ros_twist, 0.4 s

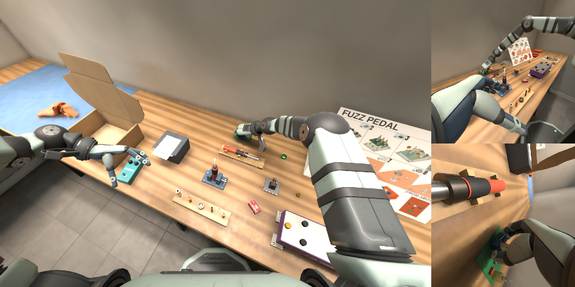R 669 -137 20, 40 -14 -91, 31 95 -1, 26, tips 12 20 105, 20 59 105, 5 59 105, -8 34 56. L 354 240 225, -56 -51 -66, -67 75 -1, 81, tips 13 10 103, 18 -89 104, 3 -89 105, -11 -90 102. Base. Head 0 52. Camera 131 1 644, 62 0 -79, 0 -100 0

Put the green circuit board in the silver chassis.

right_twist: {linear: {x: 0.000, y: 0.000, z: 0.000}, angular: {x: 0.00, y: 0.00, z: 0.00}}
right_gripper: {position: 0.011}
right_thumb: {thumb_x: 0.000, thumb_y: 0.014, thumb_z: 0.000}
right_index: {index_x: 0.000, index_y: -0.011, index_z: 0.000}
right_middle: {middle_x: 0.000, middle_y: -0.014, middle_z: 0.000}
right_ring: {ring_x: 0.000, ring_y: 0.000, ring_z: 0.000}
left_twist: {linear: {x: 0.000, y: 0.000, z: 0.000}, angular: {x: 0.00, y: 0.00, z: 0.00}}
left_gripper: {position: 0.081}
left_thumb: {thumb_x: 0.000, thumb_y: 0.000, thumb_z: 0.000}
left_index: {index_x: 0.000, index_y: 0.000, index_z: 0.000}
left_middle: {middle_x: 0.000, middle_y: 0.000, middle_z: 0.000}
left_ring: {ring_x: 0.000, ring_y: 0.000, ring_z: 0.000}
cmd_vel: {linear: {x: 0.000, y: 0.000}, angular: {z: 0.000}}
head: {pan: 0.00, tilt: 0.00}
